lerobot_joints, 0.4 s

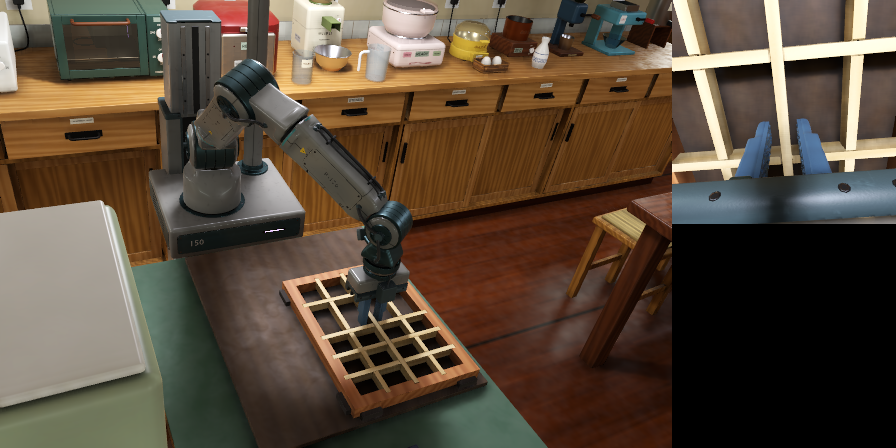R joints 6 44 37 87 -30 59 -142, 607 177 833, 0 0 -100, -2 100 0, 24. Torso joints 405. Base. Camera 1312 -316 1627, -72 40 -56, 41 91 12
{"j1.pos": 6.1, "j2.pos": 44.2, "j3.pos": 37.4, "j4.pos": 86.7, "j5.pos": -29.7, "j6.pos": 59.1, "j7.pos": -142.0, "grip.pos": 22, "t1.pos": 405.2, "forward.pos": 0.0, "left.pos": 0.0, "turn_left.pos": 0.0}

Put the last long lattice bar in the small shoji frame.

{"j1.pos": 8.3, "j2.pos": 38.3, "j3.pos": 40.2, "j4.pos": 86.5, "j5.pos": -26.3, "j6.pos": 64.9, "j7.pos": -143.9, "grip.pos": 54, "t1.pos": 405.4, "forward.pos": 0.0, "left.pos": 0.0, "turn_left.pos": 0.0}
